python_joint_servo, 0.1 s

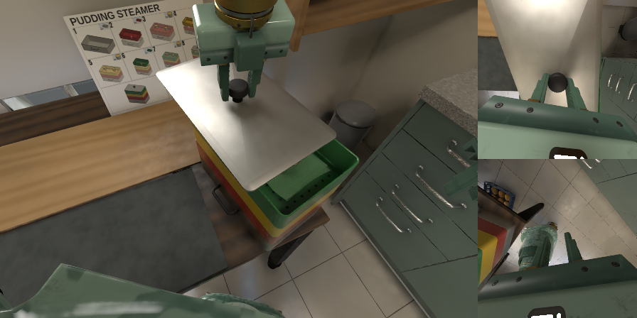R joints 111 73 -96 125 133 -113 90, 397 -320 985, -1 0 -100, -1 -100 0, 28. L joints 129 24 -98 108 142 -109 142, 443 77 1087, 15 9 -99, 43 -90 -2, 33. Torso joints 282. Base. Head 12 55. Camera 160 15 1306, 56 12 -82, 21 -98 0
right.servo_j([1.930, 1.268, -1.668, 2.185, 2.316, -1.967, 1.572])
right.gripper.move(0.028)
left.servo_j([2.247, 0.411, -1.716, 1.884, 2.483, -1.899, 2.481])
left.gripper.move(0.033)
torso.move(0.282)
base.move(0.000, 0.000, 0.000)
head.move(0.212, 0.959)

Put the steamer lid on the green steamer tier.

right.servo_j([1.922, 1.268, -1.670, 2.184, 2.307, -1.959, 1.567])
left.servo_j([2.225, 0.322, -1.696, 1.834, 2.468, -1.893, 2.530])
left.gripper.move(0.023)
torso.move(0.284)
head.move(0.214, 0.958)
